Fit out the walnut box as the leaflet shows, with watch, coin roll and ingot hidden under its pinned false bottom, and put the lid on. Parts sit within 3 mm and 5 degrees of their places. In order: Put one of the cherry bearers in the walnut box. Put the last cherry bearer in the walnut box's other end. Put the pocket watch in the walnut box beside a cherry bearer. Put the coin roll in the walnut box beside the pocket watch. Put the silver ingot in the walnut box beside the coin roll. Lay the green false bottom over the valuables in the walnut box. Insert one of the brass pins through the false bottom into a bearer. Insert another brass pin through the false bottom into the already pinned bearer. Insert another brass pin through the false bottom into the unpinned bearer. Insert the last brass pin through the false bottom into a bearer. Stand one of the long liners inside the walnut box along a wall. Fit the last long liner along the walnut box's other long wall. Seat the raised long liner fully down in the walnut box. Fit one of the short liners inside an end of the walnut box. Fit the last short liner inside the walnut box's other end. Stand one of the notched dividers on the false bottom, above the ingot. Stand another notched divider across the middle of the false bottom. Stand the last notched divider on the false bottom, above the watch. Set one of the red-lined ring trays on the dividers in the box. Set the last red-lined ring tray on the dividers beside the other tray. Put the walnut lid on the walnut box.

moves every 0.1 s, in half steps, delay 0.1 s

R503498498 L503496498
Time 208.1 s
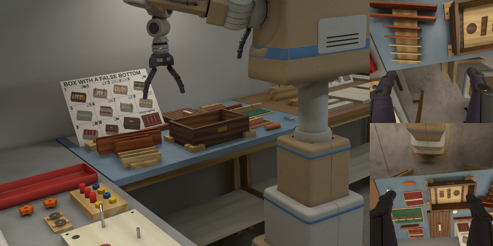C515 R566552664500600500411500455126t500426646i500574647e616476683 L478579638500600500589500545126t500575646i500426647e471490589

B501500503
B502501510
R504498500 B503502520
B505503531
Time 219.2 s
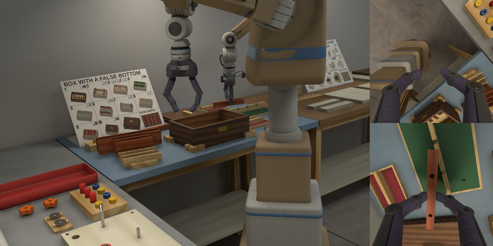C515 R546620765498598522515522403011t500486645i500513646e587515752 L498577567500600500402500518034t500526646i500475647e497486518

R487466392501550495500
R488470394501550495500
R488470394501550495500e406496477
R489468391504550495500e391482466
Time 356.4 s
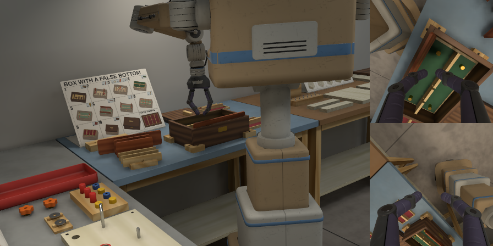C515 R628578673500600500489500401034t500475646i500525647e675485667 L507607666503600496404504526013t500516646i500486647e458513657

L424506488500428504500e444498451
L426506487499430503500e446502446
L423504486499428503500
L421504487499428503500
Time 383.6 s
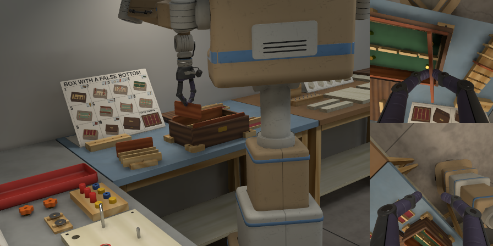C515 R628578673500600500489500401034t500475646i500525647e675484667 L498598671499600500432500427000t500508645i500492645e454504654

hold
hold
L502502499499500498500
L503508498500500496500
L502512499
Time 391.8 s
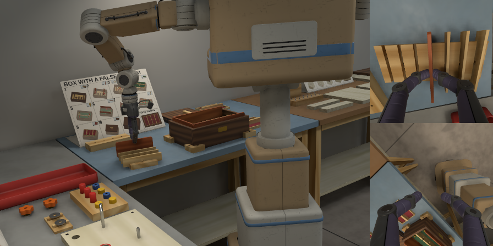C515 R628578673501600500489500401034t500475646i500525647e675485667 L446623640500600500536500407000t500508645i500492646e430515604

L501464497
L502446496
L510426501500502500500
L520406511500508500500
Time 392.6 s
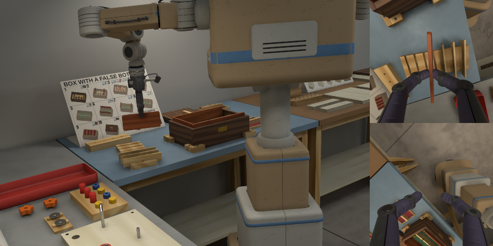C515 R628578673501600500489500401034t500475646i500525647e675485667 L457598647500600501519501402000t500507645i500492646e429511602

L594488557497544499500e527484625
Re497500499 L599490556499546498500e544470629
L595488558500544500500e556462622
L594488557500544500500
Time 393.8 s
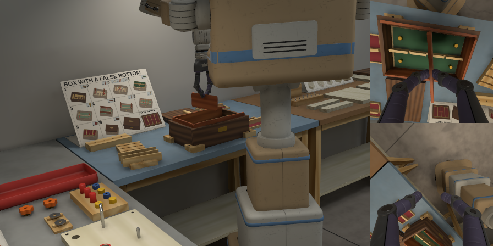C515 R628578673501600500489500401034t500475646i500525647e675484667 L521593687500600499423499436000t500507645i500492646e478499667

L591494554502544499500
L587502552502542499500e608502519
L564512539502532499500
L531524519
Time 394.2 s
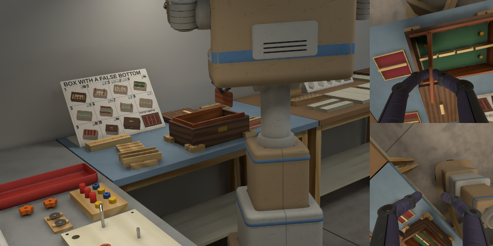C515 R628578673500600500489500401034t500475646i500525647e675484667 L540594699500600499407499463000t500507645i500492646e499500672

L504526502504504500500
hold
hold
hold
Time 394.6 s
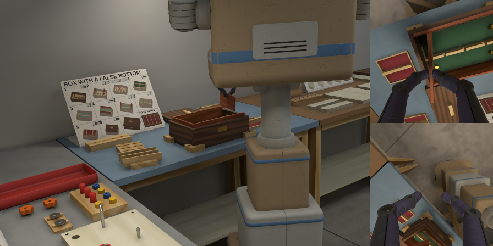C515 R628578673500600500489500401034t500475646i500525647e675484667 L540597699500600500407500464000t500507645i500492646e501502672

hold
L499498498
L498500497499500498500
L494506494502500492500
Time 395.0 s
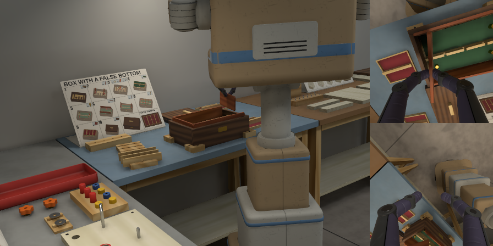C515 R628578673500600500489500401034t500475646i500525647e675484667 L540598699500600500407500464000t500507645i500492646e501502672

L492510493505498485500
L493512495502498487500
L496514498501498495500
L506512503502488499500
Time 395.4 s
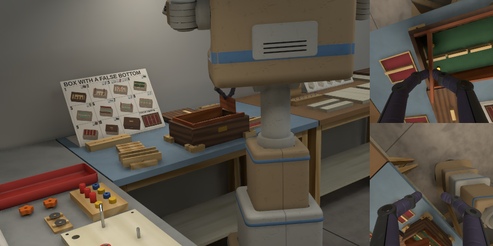C515 R628578673500600500489500401034t500475646i500525647e675484667 L540601699508600502407508463000t500507645i500492646e494505672

L516508507500476500500
L519506510500472500500
L519506510500472500500
L511506503500482500500
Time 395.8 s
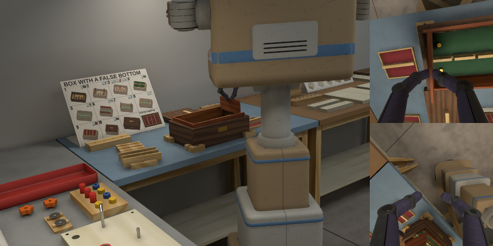C515 R628578673500600500489500401034t500475646i500525647e675484667 L543603701507600503415508448000t500507645i500492646e497508672

L504510500
L503510501
L505508501
L505508501
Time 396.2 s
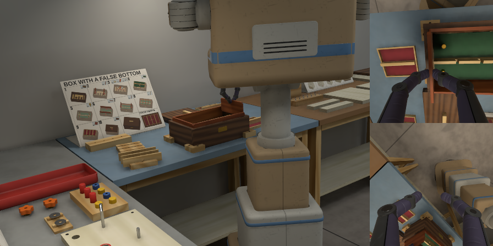C515 R628578673500600500489500401034t500475646i500525647e675484667 L545606702507600504418507444000t500507645i500492646e501511672

L502514499
L499520498
L496524498
L498526497501500502500
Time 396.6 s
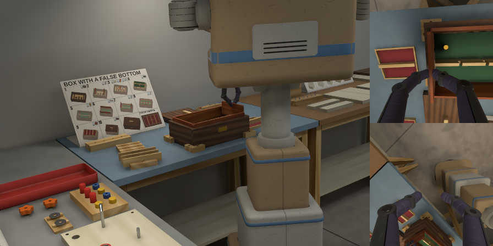C515 R628578673500600500489500401034t500475646i500525647e675484667 L545610703507600503418507444000t500507645i500492646e502514672

L499524498
L501520497498500501500
L501512497498500501500
hold
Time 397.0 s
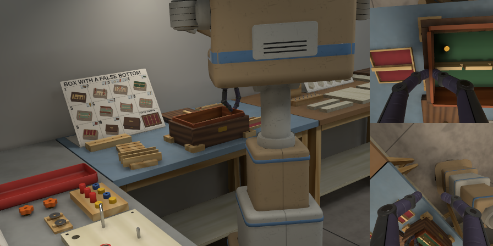C515 R628578673500600500489500401034t500475646i500525647e675484667 L545615703505600502418506444000t500507645i500492646e504517672

L499500498
hold
hold
L499498498
Lt500474484i500540470
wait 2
Lt500484492i500527485
Lt500497499i500505498
Lt500502500i500499500
Lt500503500i500496500
Lt500503500i500496500
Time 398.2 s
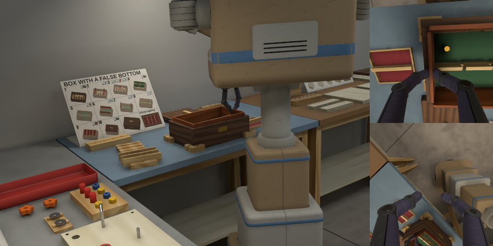C515 R628578673500600500489500401034t500475646i500525647e675484667 L545615703505600503417506444003t500510645i500490646e505517672

hold
hold
Li500499500
L498494497
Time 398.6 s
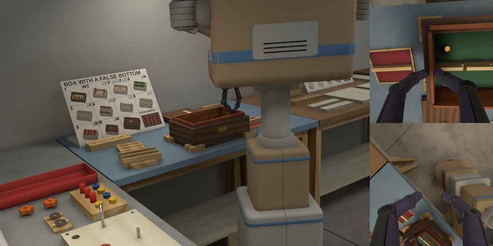C515 R628578673500600500489500401034t500475646i500525647e675484667 L545615703505600503418506444008t500512645i500487646e505517672

L498484497t500501500i500499500
L493476492498498501500t500502500
L478470482498492501500i500498500
L459470468500484500500t500502500
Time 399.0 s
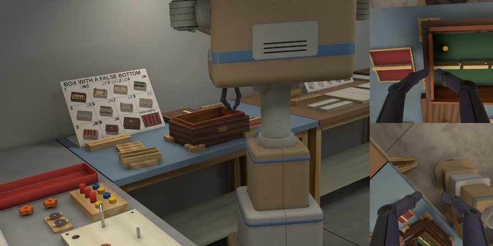C515 R628578673500600500489500401034t500475646i500525647e675484667 L544611701504600502419505441011t500514645i500486646e501514672

L436482449498474501500
L419492438497468499500
L413496432497464499500e402500478
L412498430496464500500e413498473
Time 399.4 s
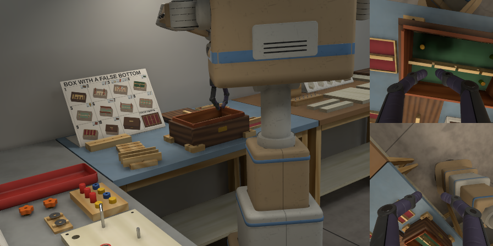C515 R628578673500600500489500401034t500475646i500525647e675484667 L527609689504600503435505425014t500515645i500485646e481513669

L413496432497464502500
L416496433497464502500
L416498433496464500500
L417498435497464502500
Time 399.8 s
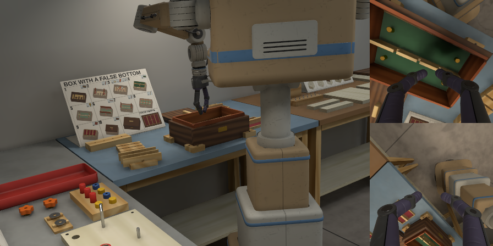C515 R628578673500600500489500401034t500475646i500525647e675484667 L511608677503600502455503411014t500515645i500485646e466513663

L413496432497464502500
L416496433498466501500
L418496434498466501500e430494422
L416496433498464501500e432492410
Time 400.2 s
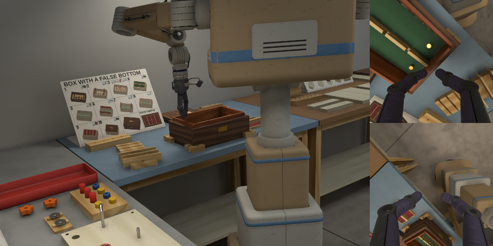C515 R628578673500600500489500401034t500475646i500525647e675484667 L492608662502600502481502402014t500515645i500485646e448514648

L418496434498464501500
L416496433497464502500
L416496433497464502500
L416498433498464501500
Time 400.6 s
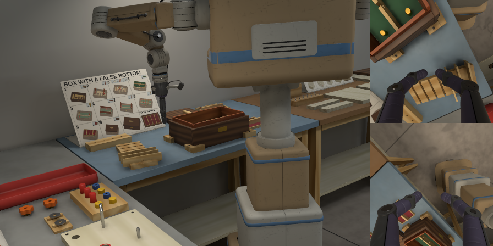C515 R628578673500600500489500401034t500475646i500525647e675484667 L473608648501600501508500400014t500515645i500485646e434513625

L418502434499464503500
L427518440499468503500
L447548456498476501500
L468566472498486501500
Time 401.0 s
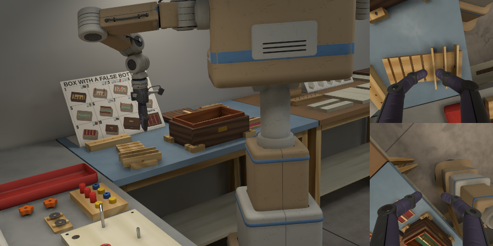C515 R628578673500600500489500401034t500475646i500525647e675484667 L455614634501600500535499406014t500515645i500485646e429513598

L487554489
L498532497
L502512496
hold
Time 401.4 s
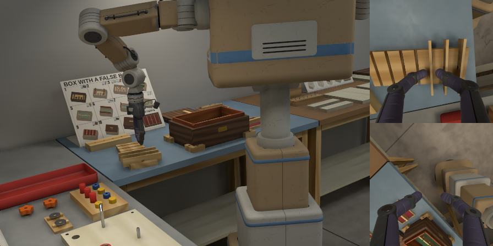C515 R628578674501600500489500401034t500475646i500525647e675484667 L453622633501600499537499407014t500515645i500485646e429515600

L503498498501500502500
hold
hold
L502506499
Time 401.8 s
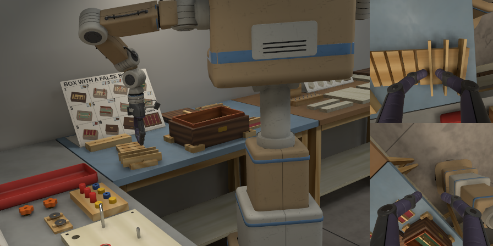C515 R628578673501600500489500401034t500475646i500525647e675484667 L453622633500600500537500407014t500515645i500485646e429515601

L502518499
L502526499
L503528501
L502524499
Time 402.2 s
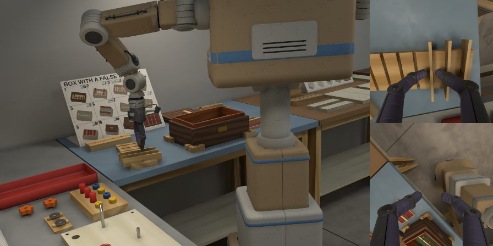C515 R628578673501600500489500401034t500475646i500525647e675484667 L453628633500600499537500407014t500515645i500485646e430516605

L503516498
L503508498
hold
L501498497
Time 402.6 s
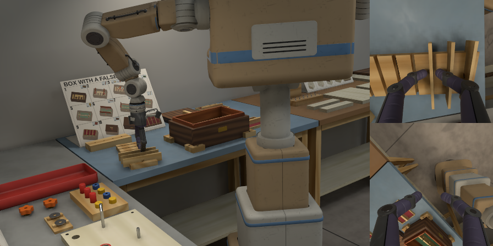C515 R628578673501600500489500401034t500475646i500525647e675484667 L453631633500600500536500407014t500515645i500485646e430517607

hold
Lt500496500i500504500
hold
Li500505500
Lt500496501i500505500
Li500505500
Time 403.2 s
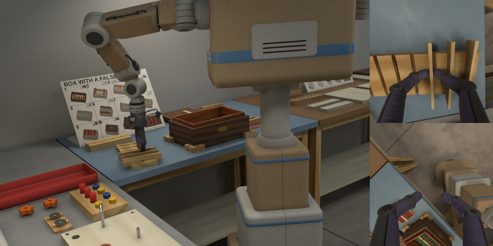C515 R628578673501600500489500401034t500475646i500525647e675484667 L453631633500600500537500407006t500511645i500489646e430518607

Lt500498500i500502500
Lt500490495i500516492
Lt500479488i500531481
L502496499t500472482i500540470
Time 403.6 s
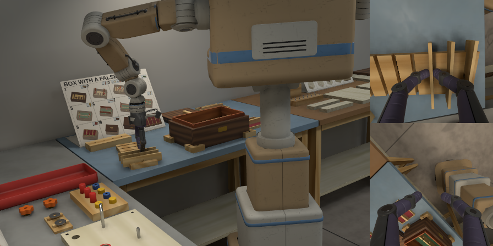C515 R628578673501600500489500401034t500475646i500525647e675484667 L453631633500600500537500407001t500509646i500492646e430517607

L502486499i500539471
L501472497i500540471
L503454498
L504438500
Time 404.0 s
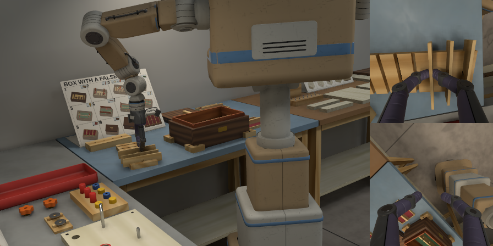C515 R628578673501600500489500401034t500475646i500525647e675484667 L453628633500600500536500407000t500508645i500492646e430516605

L514418504500506500500
L531406510500514500500
L558422520500526500500
L581450530498538501500
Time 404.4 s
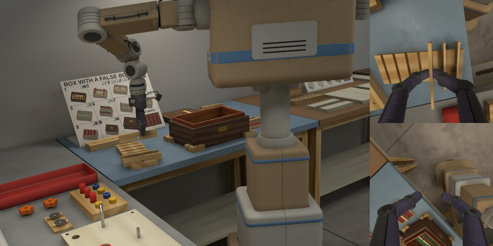C515 R628578673501600500489500401034t500475646i500525647e675484667 L458610635500600501529501404000t500508645i500492646e429513600

L595474538498546501500
L603486543498548501500
L602492545500548500500e550508649
L601494548499550498500e569492645
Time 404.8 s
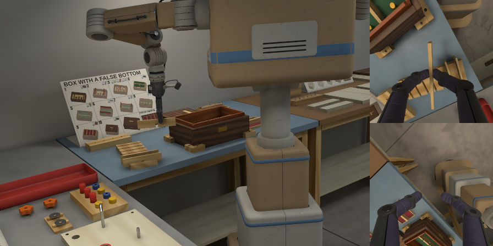C515 R628578674501600500489500401034t500475646i500525647e675484667 L475605642500600500500500400000t500508645i500492646e433514621

L597492553499550498500e583478633
L592492556500550500500e588478613
L591492559500550500500
L590492564502550499500
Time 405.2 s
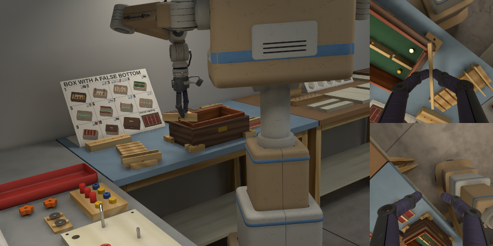C515 R628578673501600500489500401034t500475646i500525647e675484667 L499604656499600500458500409000t500508645i500492646e455511655

L584492567502550499500
L580492572500550500500
L578492575499550498500
L574494577501548497500
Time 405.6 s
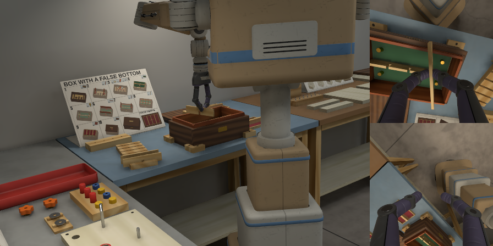C515 R628578673501600500489500401034t500475646i500525647e675484667 L517603672499600499427499431000t500508645i500492646e473510666

L571494579502548499500e582488531
L561496571502544499500e579490522
L542504550502530499500e556502514
L521514525503514498500e529508506
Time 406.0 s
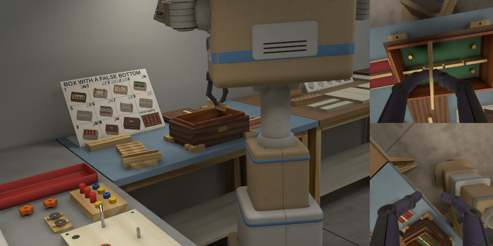C515 R628578673500600500489500401034t500475646i500525647e675484667 L531603687500600499410499457000t500508645i500492646e487508671

L504512507504506500500e512508505
hold
L498498497
hold
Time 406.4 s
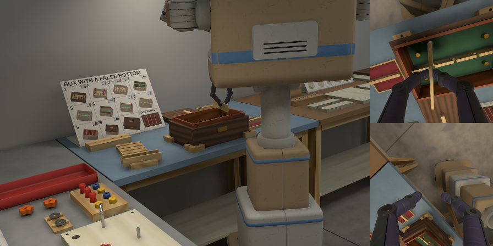C515 R628578673500600500489500401034t500475646i500525647e675484667 L534605690500600500407500464000t500508645i500492646e491510671

hold
hold
L496498498
L495498496
hold
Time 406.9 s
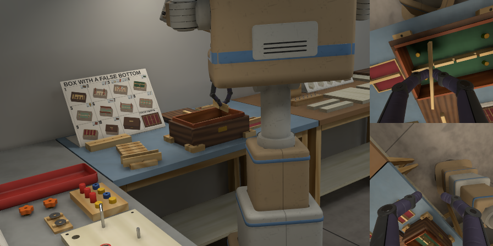C515 R628578673500600500489500401034t500475646i500525647e675484667 L534605690500600500407500463000t500508645i500492646e490510671

hold
hold
L495504496503500494500
L492510493506500490500
L492514493504500491500
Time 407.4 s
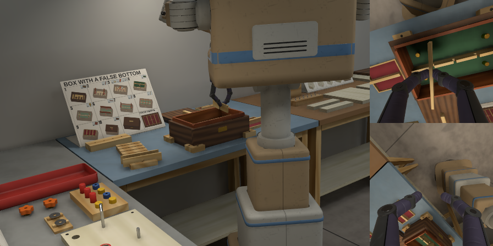C515 R628578673500600500489500401034t500475646i500525647e675484667 L533606690502600501407502463000t500508645i500492646e489510671

L495516496
L501518497500496500500
L501520497500492500500
L501514497500486500500
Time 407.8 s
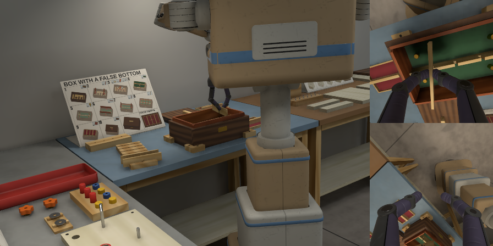C515 R628578673500600500489500401034t500475646i500525647e675484667 L533610690505600503407506462000t500508645i500492646e486513670

L502506499500478500500
L502502499500474500500
L502502499503474501500
L502500499503484501500
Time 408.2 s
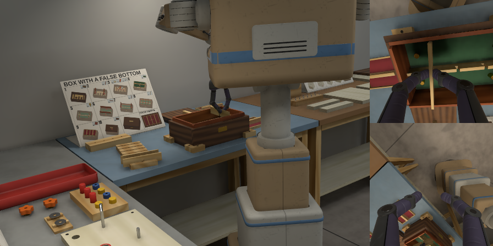C515 R628578673500600500489500401034t500475646i500525647e675484667 L533612690505600504415506447000t500508645i500492646e486517670

hold
hold
hold
L500500496
L500502496
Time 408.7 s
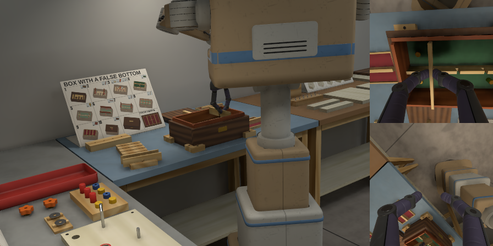C515 R628578673500600500489500401034t500475646i500525647e675484667 L533613690504600505418506443000t500508645i500492646e487517670

L500506496
L499508498
L499508498
L498508497
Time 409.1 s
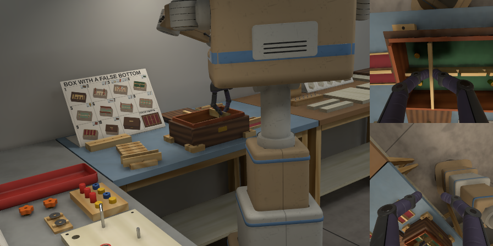C515 R628578673500600500489500401034t500475646i500525647e675484667 L533615690504600504418506443000t500508645i500492646e487518670

L498508497
L498508497
L498508497
L499506498
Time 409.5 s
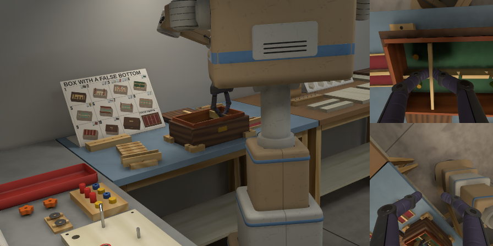C515 R628578673500600500489500401034t500475646i500525647e675484667 L533617690504600504418506443000t500508645i500492646e487520670

L501504497
L502500499
hold
hold
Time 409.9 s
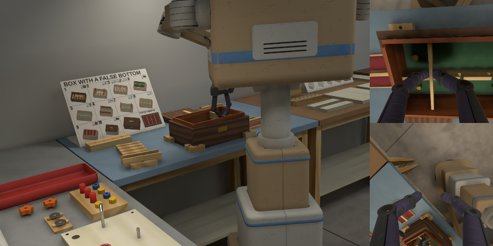C515 R628578673500600500489500401034t500475646i500525647e675484667 L534618690504600504418506443000t500508645i500492646e488521670

L499500498
L498504497
L498508497
L498508497
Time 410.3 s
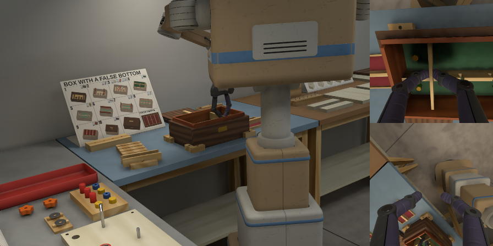C515 R628578673500600500489500401034t500475646i500525647e675484667 L533620690504600505418506443000t500508645i500492646e488521670

L499508498
L499508498
L498508497
hold
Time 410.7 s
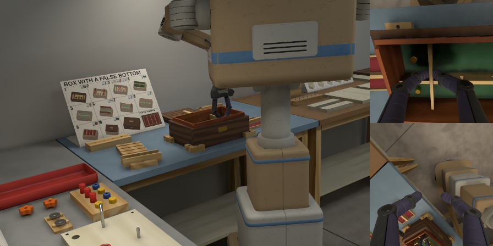C515 R628578673500600500489500401034t500475646i500525647e675484667 L533622690504600504418506443000t500508645i500492646e488523670

hold
L499500498t500480489i500532480
Lt500493497i500512495
Lt500501500i500499500
Lt500503500i500497500
Lt500504500i500496500
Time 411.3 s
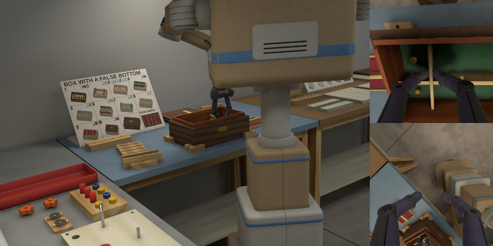C515 R628578673500600500489500401034t500475646i500525647e675484667 L533622690504600505418506443003t500509645i500490646e488523670

hold
hold
Lt500502500i500498500
L500496496
L500488496t500502501
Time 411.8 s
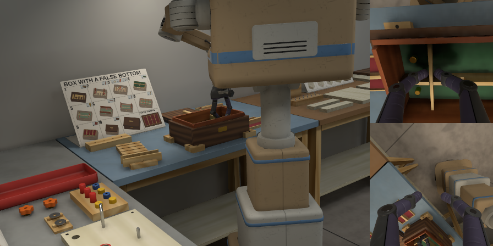C515 R628578673500600500489500401034t500475646i500525647e675484667 L533622690504600505418506443010t500513645i500487646e488523670

L499478498e502482503
L492468498499498498500
L481462495499494498500i500499500
L453462490498482501500
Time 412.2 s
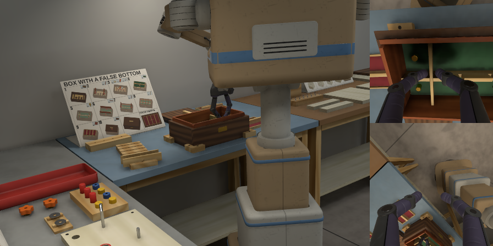C515 R628578673500600500489500401034t500475646i500525647e675484667 L532617690505600504419506442013t500515646i500486646e485519670

L426466487497472502500
L414468487497470499500
L420472486497472499500
L441478490498478501500
